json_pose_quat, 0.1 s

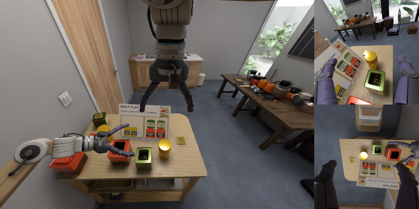R 346 -25 1429, 0 0 -100, 0 100 0, 126, tips 0 -74 146, 0 74 147. L 396 138 1195, 39 -85 -37, -92 -32 -24, 126, tips 0 75 146, 0 -74 147. Base. Head 0 38. Camera 101 3 1635, 79 0 -62, 0 -100 0
{"right": {"position": [0.346, -0.025, 1.429], "rotation": [0.001, 0.000, -1.000, 0.001], "gripper": 0.126, "thumb": [0.000, -0.074, 0.146], "index": [0.000, 0.074, 0.147]}, "left": {"position": [0.396, 0.138, 1.195], "rotation": [0.240, 0.633, -0.532, 0.509], "gripper": 0.126, "thumb": [0.000, 0.075, 0.146], "index": [0.000, -0.074, 0.147]}, "base": [0.000, 0.000, 0.000], "head": [0.001, 0.662]}

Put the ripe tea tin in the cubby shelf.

{"right": {"rotation": [0.000, 0.000, -1.000, 0.001]}, "left": {"position": [0.397, 0.158, 1.181], "rotation": [0.255, 0.692, -0.467, 0.489]}}
